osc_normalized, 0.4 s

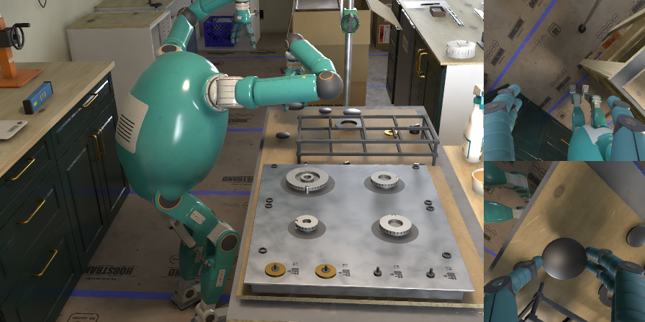R 380 -198 95, 0 0 -100, 100 2 0, 62, tips 0 -40 146, 12 39 147, -12 39 147. L 446 242 231, 0 1 -100, 0 -100 -1, 126, tips 0 75 145, 12 -74 147, -12 -74 147. Base. Camera -833 -1760 868, 47 76 -45, 84 -55 -5

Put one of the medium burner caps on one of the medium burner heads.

[-0.091, -0.590, 0.214, -0.007, -0.003, 0.015, 0.25, 0.000, 0.000, 0.000, 0.000, 0.000, 0.000, 0.000, 0.000, 0.000, 0.000, 0.000, 0.000, 0.000, 0.000, 0.000, -1.00, 0.000, 0.000, 0.000, 0.000, 0.000, 0.000, 0.000, 0.000, 0.000, 0.000, 0.000, 0.000]
